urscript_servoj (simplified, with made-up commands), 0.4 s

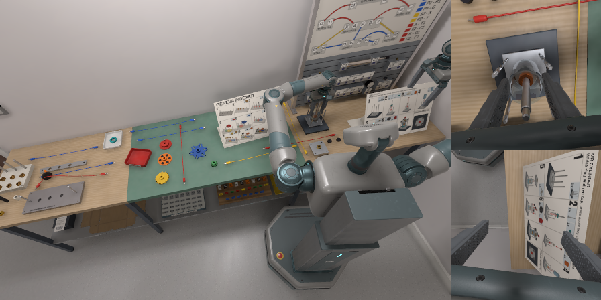R joints 153 63 -129 99 -62 105 -59, 484 -473 346, 0 0 -100, 100 0 0, 128. L joints 96 6 -92 79 -84 90 -98, 632 -65 111, 0 0 -100, -16 99 0, 57. Torso joints 603. Base. Camera -378 445 1192, 58 6 -82, -2 -100 -8
right: servoj([2.6652, 1.0932, -2.2454, 1.7253, -1.0820, 1.8388, -1.0360])
right: rq_move(0)
left: servoj([1.6838, 0.0993, -1.5981, 1.3703, -1.4614, 1.5736, -1.7135])
left: rq_move(141)
set_torso([0.603])
set_base([0.000, 0.000, 0.0000])

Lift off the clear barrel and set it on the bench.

left: servoj([1.7073, 0.0991, -1.5820, 1.3641, -1.4415, 1.5945, -1.7169])
left: rq_move(153)
set_base([0.000, 0.000, 0.0002])
